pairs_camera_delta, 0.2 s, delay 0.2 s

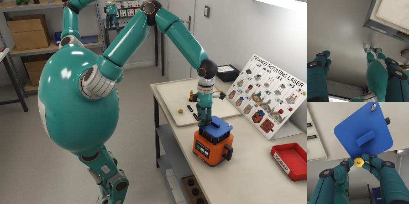R 201 78 937, 4 83 55, 13 54 -83, 16, tips 0 -17 145, 12 16 147, -12 17 146. L -239 -439 1364, 3 83 55, 51 46 -73, 126, tips 0 75 145, 12 -74 147, -12 -74 147. Base. Camera 772, -3 -83 -55

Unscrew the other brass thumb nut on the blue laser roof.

R: position x=+1 y=+0 z=+0 rotation rx=-0.2 ry=-5.0 rz=-3.3 grip=+7 thumb thumb_x=+0 thumb_y=-4 thumb_z=+0 index index_x=+0 index_y=+4 index_z=+0 middle middle_x=+0 middle_y=+4 middle_z=+0 | L: position x=+0 y=+1 z=+0 rotation rx=+0.0 ry=-0.1 rz=+0.1 | base forward=+0 left=+0 turn_left=+0.0
